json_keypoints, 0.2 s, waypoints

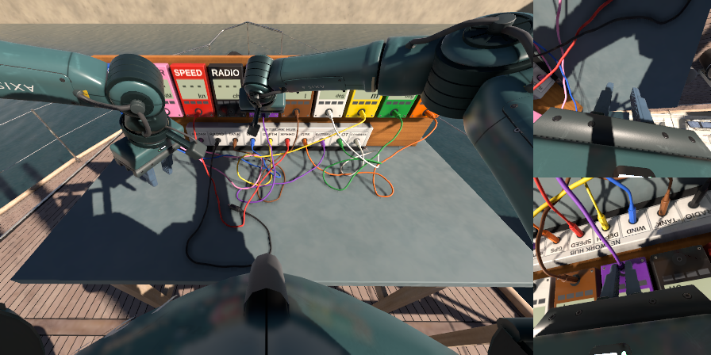R 652 9 158, 70 -1 -72, 1 100 0, 12. L 406 232 145, 16 30 -94, -88 47 -1, 31. Base. Head 0 46. Camera 108 0 441, 70 0 -72, 0 -100 0
{"right": {"points": [568.3, 10.1, 244.2, 651.9, -6.4, 158.3, 652.2, 25.3, 158.3]}, "left": {"points": [386.8, 196.5, 257.5, 384.0, 243.9, 144.4, 428.9, 220.2, 144.7]}, "base": [0.0, 0.0, 0.000], "head": [0.000, 0.801]}

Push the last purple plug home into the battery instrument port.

{"right": {"points": [576.1, 8.9, 243.3, 661.4, -1.5, 159.0, 661.6, 18.5, 159.1]}, "left": {"points": [388.5, 196.9, 256.7, 385.3, 244.2, 143.6, 430.2, 220.4, 143.8]}, "base": [0.2, 0.0, 0.000]}
